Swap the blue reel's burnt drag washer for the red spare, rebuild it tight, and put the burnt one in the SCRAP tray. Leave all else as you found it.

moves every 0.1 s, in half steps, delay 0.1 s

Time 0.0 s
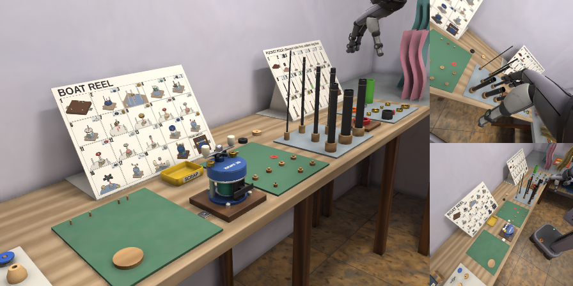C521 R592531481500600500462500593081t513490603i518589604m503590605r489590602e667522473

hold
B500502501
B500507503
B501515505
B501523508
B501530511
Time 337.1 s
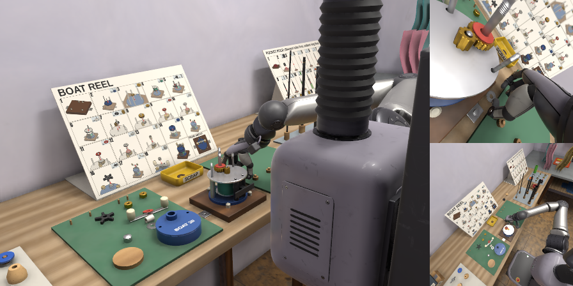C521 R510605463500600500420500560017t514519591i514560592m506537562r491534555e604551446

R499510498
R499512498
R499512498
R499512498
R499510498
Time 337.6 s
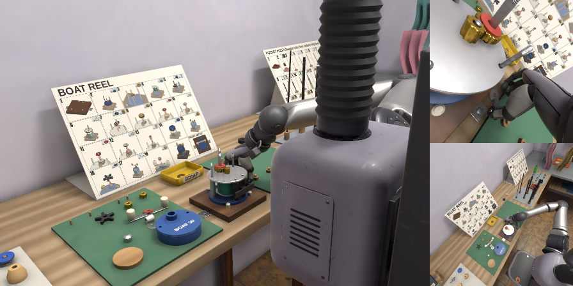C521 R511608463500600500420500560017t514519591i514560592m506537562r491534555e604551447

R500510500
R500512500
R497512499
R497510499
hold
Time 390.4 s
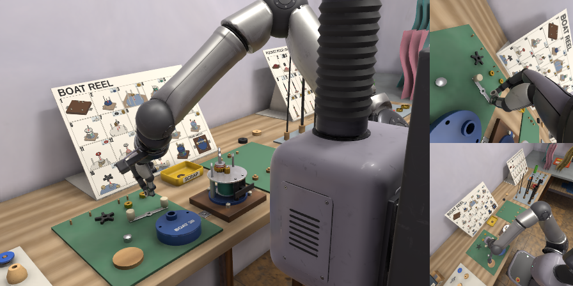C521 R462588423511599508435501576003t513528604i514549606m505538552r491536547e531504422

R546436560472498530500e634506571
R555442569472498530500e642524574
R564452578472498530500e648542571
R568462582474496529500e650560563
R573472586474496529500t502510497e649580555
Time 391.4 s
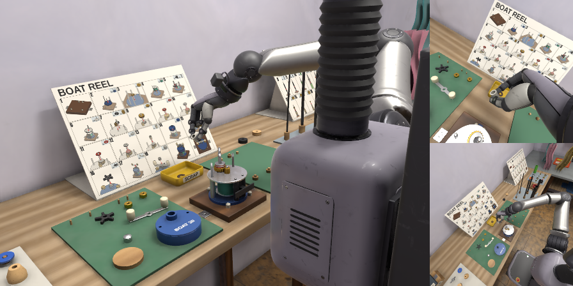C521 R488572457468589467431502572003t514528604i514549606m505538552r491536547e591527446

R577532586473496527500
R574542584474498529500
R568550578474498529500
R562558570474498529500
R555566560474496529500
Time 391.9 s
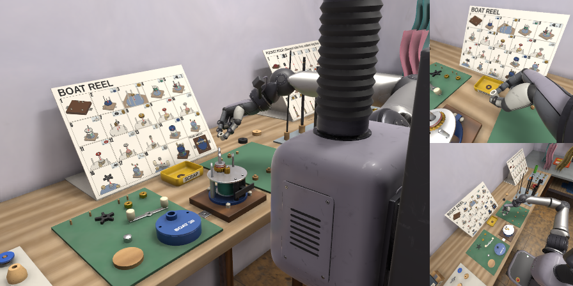C521 R504579475452571449429502570003t514528604i514549606m505538552r491536547e606552445

R546572551476496528500
R535574538483498520500
R525574528
R515570517499502503500
R509566509
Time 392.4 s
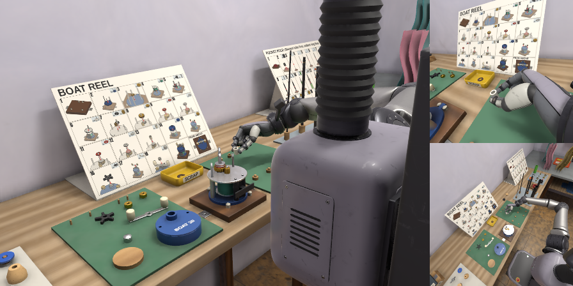C521 R512595485443556439427500569003t514528604i514549606m505538552r491536547e607556445

R504544504
hold
hold
hold
hold
hold
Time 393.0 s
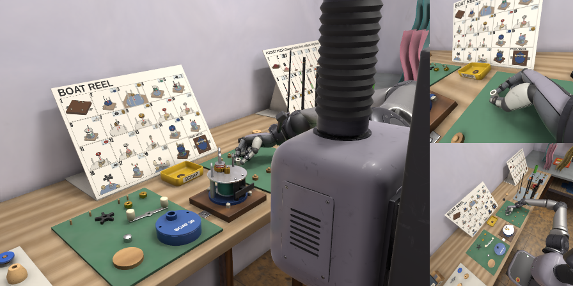C521 R513602486443556440428500569003t514528604i514549606m505538552r491536547e605555446

hold
R498498496
hold
R498498496
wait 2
R499500498498500501500
R499504498496498502500
R497506499
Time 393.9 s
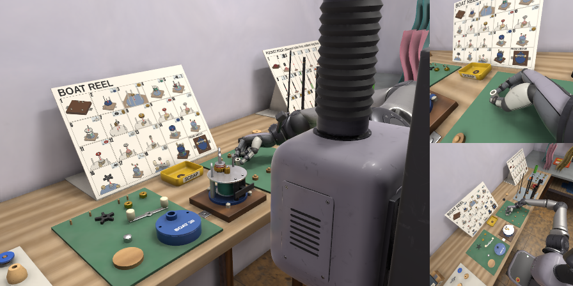C521 R513602485443556440428500569003t514528604i514549606m505538552r491536547e605555446

R498508501
R498508501501500502500
R500508500
R499508498
R499508498
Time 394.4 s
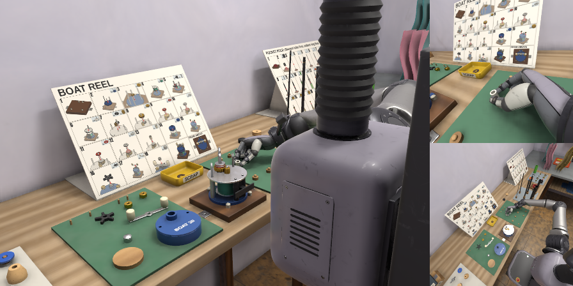C521 R513604486443554439427500568003t514528604i514549606m505538552r491536547e603555447

R499506498
hold
R499502498
hold
hold
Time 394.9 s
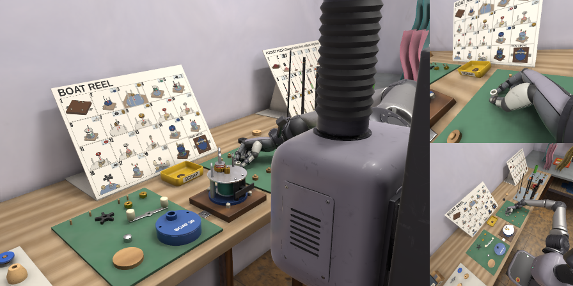C521 R513605486442554439427500569003t514528604i514549606m505538552r491536547e603555447

Rt500508498i501493498
Rt500503499i500498499
Rt500499500i500501500
Rt500498500i500502500
Rt500497500i500503500
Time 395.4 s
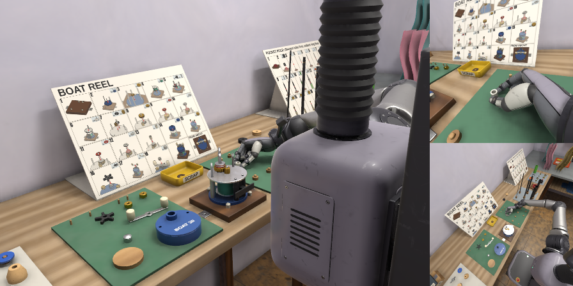C521 R513605486442554439427500569005t514527604i514550606m505538552r491536547e603555447

Rt500496500i500504500
Rt499494500i499507500m500499504r500500503
Rt499497500r500499504
Rt499498500m500499507r500498508
Ri500501500r500499507
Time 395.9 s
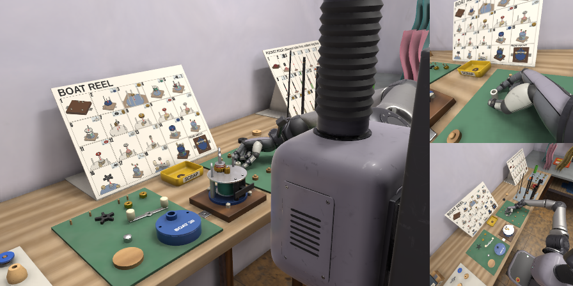C521 R513605486442555439427500569013t514521605i513557606m505537555r491535549e603555447

Rr500500507
Rm500500502r500500506
R497500499501500497500m500500502r500500505
R496496497511498490500
R496490496521496480500m500500502r501501503
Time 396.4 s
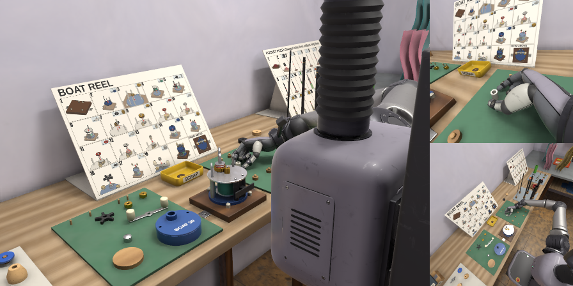C521 R513605486443555440427500569014t513521605i513558606m505537560r491533558e603555447

R495484494531494473500r501501500
R495480494535494471500r500500497
R493480495537494470500r500500496
R493482495537494470500
R493482495537494470500r500500498
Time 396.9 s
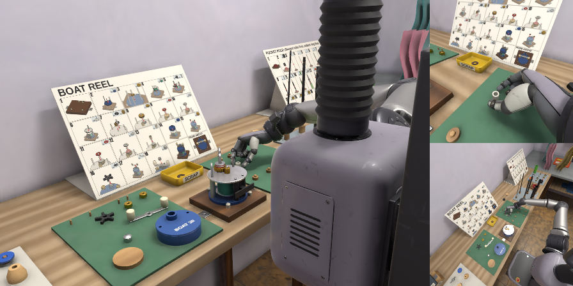C521 R513603485456576452425499566014t513521605i513558606m505536562r492534557e605553446

R494482492537494470500
R494486492536494469500e496474500
R495492494536494469500e490470503
R495496494537494470500
R495496494537492470500
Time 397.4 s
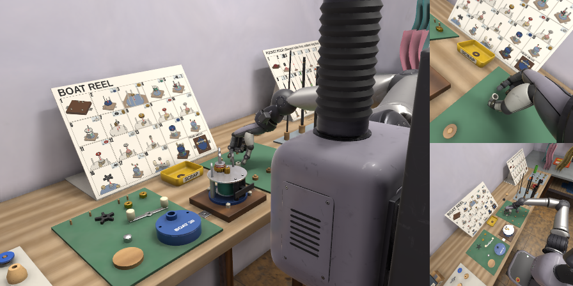C521 R512601485478594473422499562014t513521605i513558606m505536562r492534555e605548446

R494496492537492470500
R495498494535494471500
R496498496525496478500
R498498496512498489500
R499498498
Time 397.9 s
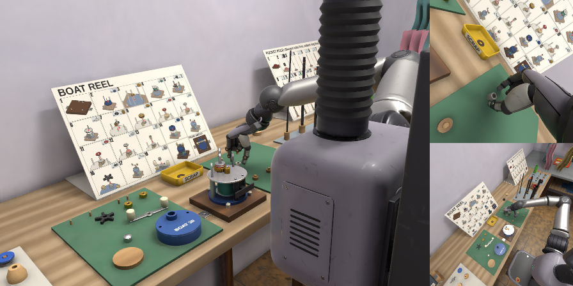C521 R512601484499600498419500558014t513521605i513558606m505536562r492534555e600538446

hold
hold
R497506499
R497512499
R499516498
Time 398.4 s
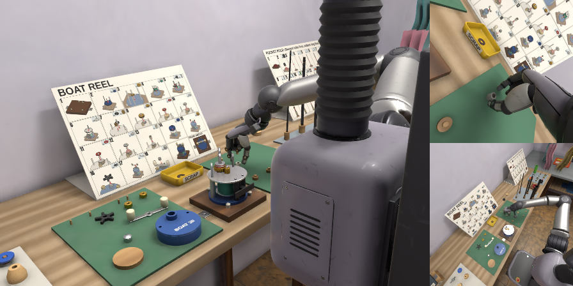C521 R512601484500600500418500558014t513521605i513558606m505536562r492534555e599537446

R499516498
hold
hold
hold
hold
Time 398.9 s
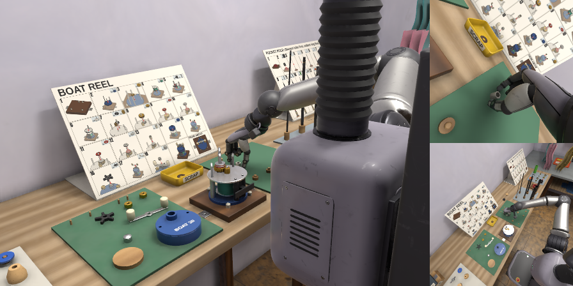C521 R512604484500600500418500558014t513521605i513558606m505536562r492534555e598537447

Rt500505500i500493500
hold
Rt499505500i500493499
Rt499505500i500494499
Rt499504500
Rt500501500i500499500
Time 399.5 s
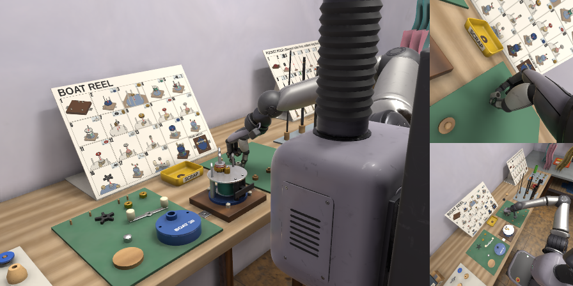C521 R512604484500600500418500558005t512526605i513550606m505537562r492534555e598537447

Rt501505498i501495498m500500499
Rt501509497i501491497m500500497r500500497
Rt501510497i501490497
Ri502490497m500500497
Rm500500497r500500498
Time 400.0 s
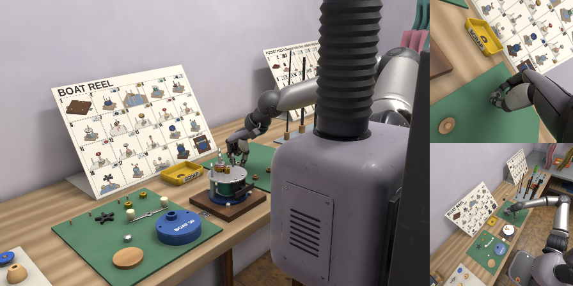C521 R512604484500600500418500558003t513527604i513549605m506537560r492534553e598537447

Rt501510497r500500498
Rm500500497r500500498
hold
Rm500500497r500500498
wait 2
R500488500m500501498r500501498
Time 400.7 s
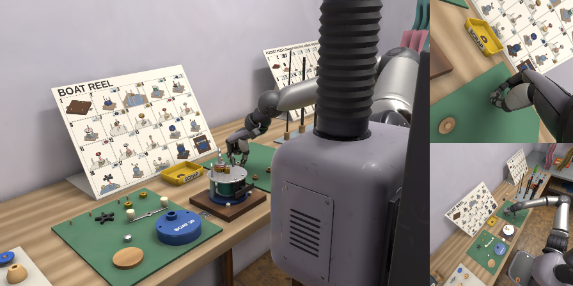C521 R512604484500600500418500558003t513527604i514549605m506537555r492534549e598537447

R499474498
R498450496500492500500e512502494
R495432491500482500500e517512494
R493418481500476500500t502510497r500501499e520522495
R489412470500474500500e516522496
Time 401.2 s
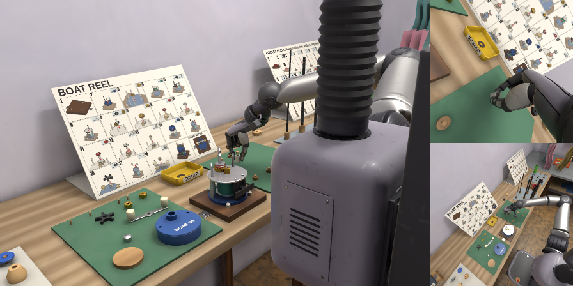C521 R512597484500600500416500554003t513527604i514549605m506538553r492535548e600537446

R486412454500474500500e511520499
R482416442500474500500e501510502
R479428432500474500500e498500501
R476436425500474500500e495496503
R474446417500474500500e490490503
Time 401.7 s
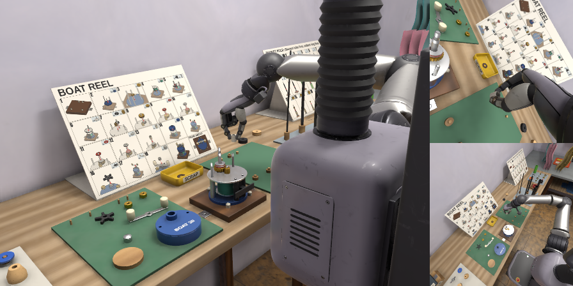C521 R509579474500600500407500537003t514527604i514549605m506538553r492536547e602541446

R472454413500474500500e488486504
R471464412500474500500
R471472412500474500500
R475484419499474498500
R477494429500476500500
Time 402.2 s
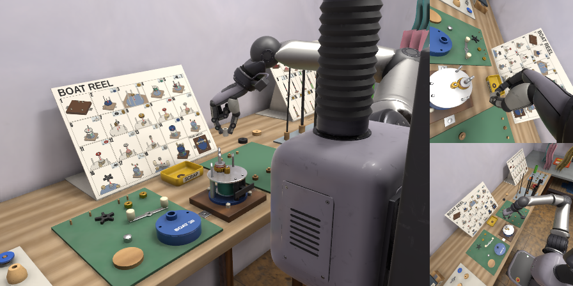C521 R503569456500600501402500518003t514527604i514549605m506538553r492536547e599537446

R482506446498484501500
R486512460
R492512475
hold
R498502496
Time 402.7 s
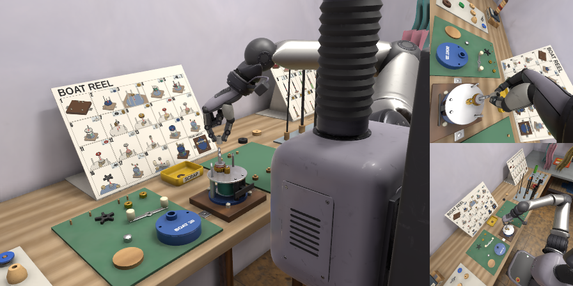C521 R500570444500600500400500507003t514527604i514549605m506538553r492536547e597533446

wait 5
R500500500
hold
hold
hold
hold
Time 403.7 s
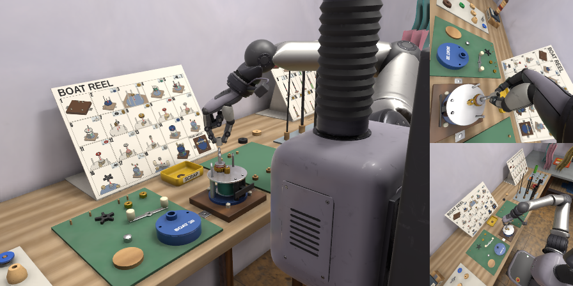C521 R500570444500600500400500507003t514527604i514549605m506538553r492536547e597534446

R497500499502498499500
hold
R496504497
R497508499
R499512498
R499512498
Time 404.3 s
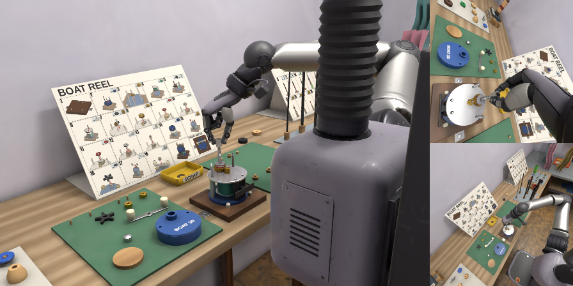C521 R499571444500600500400500506003t514527604i514549605m506538553r492536547e597533447

R499514498
R499514498
R499514498
R499512498
R499512498
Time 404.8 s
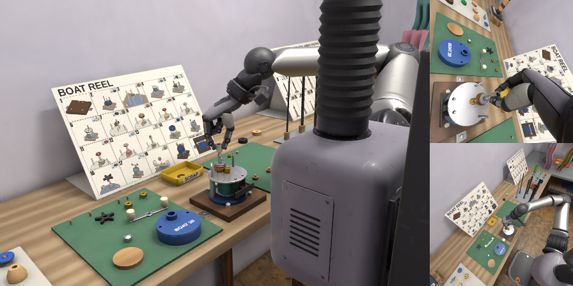C521 R499575444500600500400500506003t514527604i514549605m506538553r492536547e597535447

R499512498
R499512498
R499514498
R499514498
R499514498
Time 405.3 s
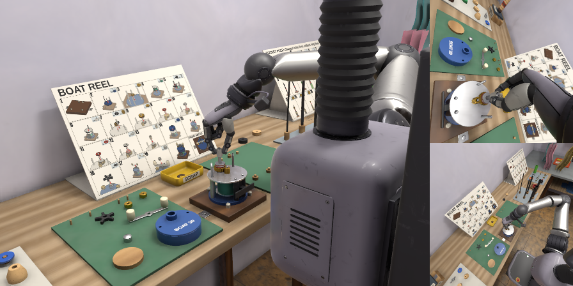C521 R499578444500600500400500506003t514528604i514549605m506538553r492536547e597535447

R497512499
R497512499
R499512498
R499512498
hold
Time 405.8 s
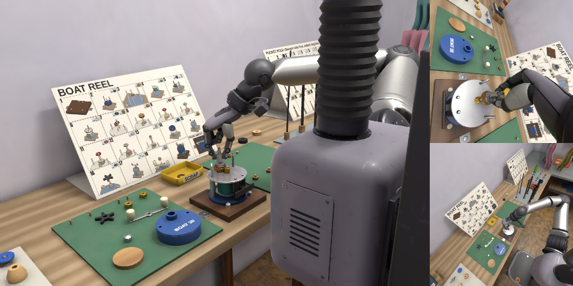C521 R499581444500600500400500506003t514528604i514549605m506538553r492536547e597536447

hold
hold
R499500498
hold
Rt500507498i500493497
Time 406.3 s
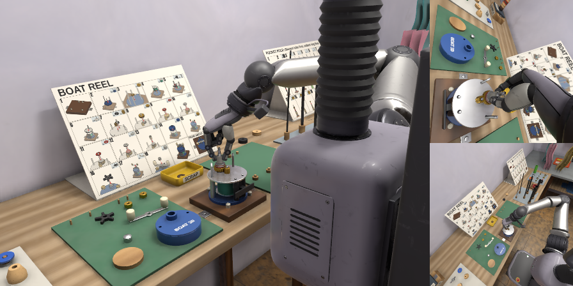C521 R499581444500600500400500506003t514528604i514549605m506538553r492536547e597536448

Rt500502499i500497499
Rt500499500i500501500
Rt500498500i500502500
Rt500497500i500503500
Rt500496500i500504500
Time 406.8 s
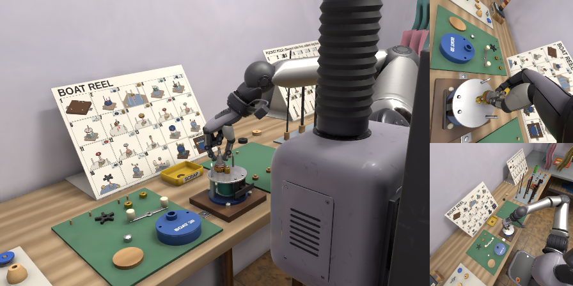C521 R499581444500600500400500506006t513525604i513551605m506538553r492536547e597536448

Rt500492500i500509500m500498503r500499504
Rt500494500m500498504
Ri499506500m500499506r500499504
Rt499499500m500500505r500499505
R499496498m500501505
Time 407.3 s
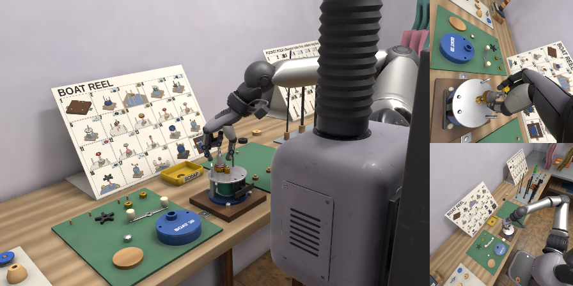C521 R499581444500600500400500506017t513518604i513560605m506536558r492535551e597536448

R499486498r500499504
R499472498500506500500r500500502
R500464500500538500500m500500501
R499460498499576498500e487466493
R499458498500604500500e471450492
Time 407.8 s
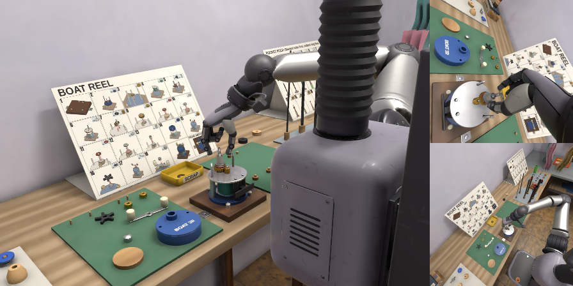C521 R500577444500600500402500518018t512518604i513560605m506537562r492534555e597535447

R497460499503608501500e456432489
R497470499503578501500e463444489
R497484499501542502500e479466493
hold
hold
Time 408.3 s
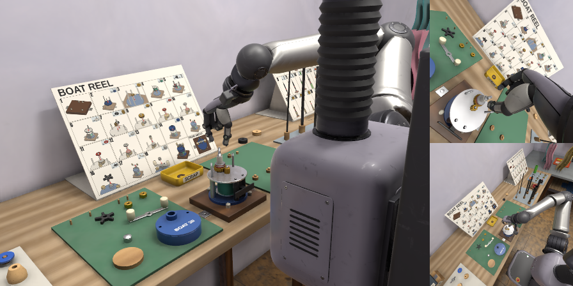C521 R499571444500600500428500569018t512518604i513560605m506536562r492534555e591524445

hold
R481494476500498500500t500498500i500502500
R460490453500496500500
R439500428
R426516412499496498500
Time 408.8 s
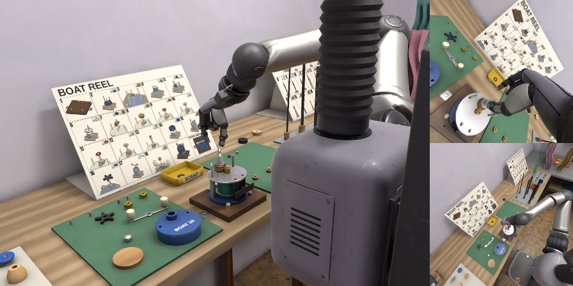C521 R496570440500600500428500569020t512517604i513562605m506537562r492534555e587520444

R423536405499496498500e381444482
R423550405500496500500e373458479
R429562413498496501500e375474478
R437568424498494501500e381484477
R452568441e400498483
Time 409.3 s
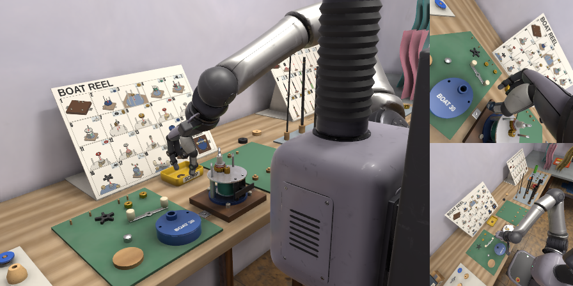C521 R480579420501600500426501567021t512516604i513562605m506537562r492534555e562508439

R467566456501496502500
R480558474
R490548485
R495530494498498501500
hold
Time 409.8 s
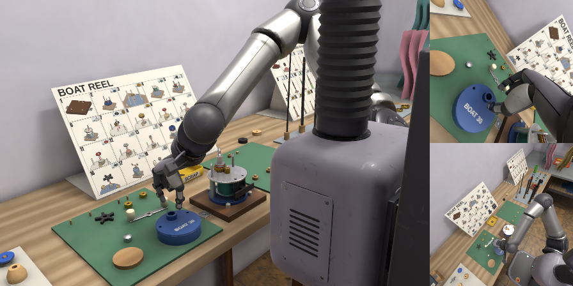C521 R474592413500600500424500565021t512516604i513562605m506537562r492534555e544509436

hold
hold
R500500500502508499500
R499500503502514499500
R497506504501514502500
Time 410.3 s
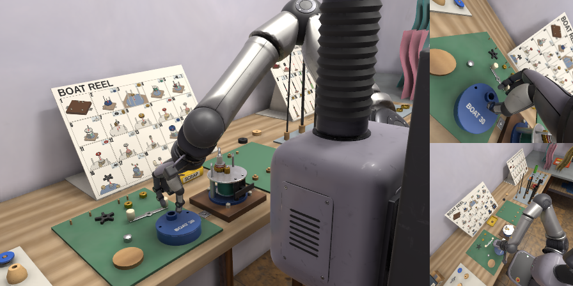C521 R474593413501600500425500567021t512516604i513562605m506537562r492534555e543510436

R498512501
R500518500
R502520499
R501520497
R499518498
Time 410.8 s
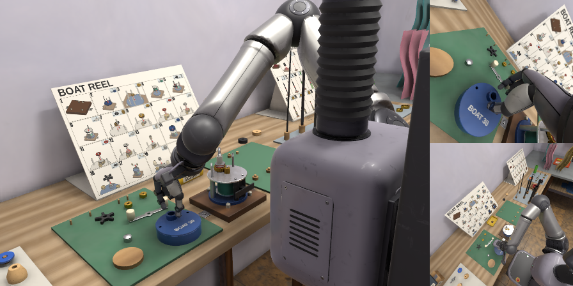C521 R474597413500600500429500570021t512516604i513562605m506537562r492534555e540510436

R499512498
hold
hold
hold
Rt500505500i500496500
Rt500512500i500488500
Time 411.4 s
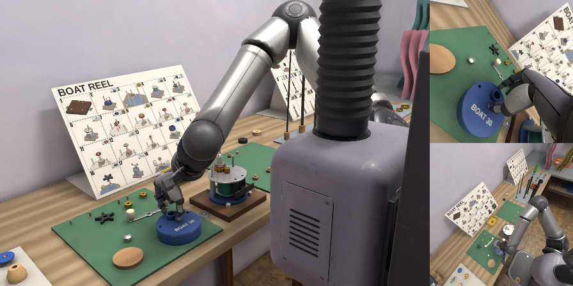C521 R473599413500600500429500570021t512516604i513562605m506537562r492534555e539511436

Rt500505499i500496499
Rt501505499i501494499m500500499r500500498
Ri501497498m500500498
Rt501510498i501491498m500500497r500500497
Rt501510498i501490498
Rt500511498i501490498m500500497r500500498
Rt500508498i501492498r500500498
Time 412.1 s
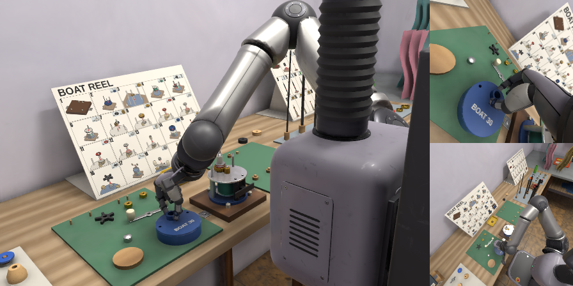C521 R473599413500600500429500570009t513524604i513555605m506537559r492534552e539511436

Rt500506499i501494499m500500497r500500498
Rr500500498
Rm500500498r500501498
Rm500501498
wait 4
R500494500
R500490500
R500486500
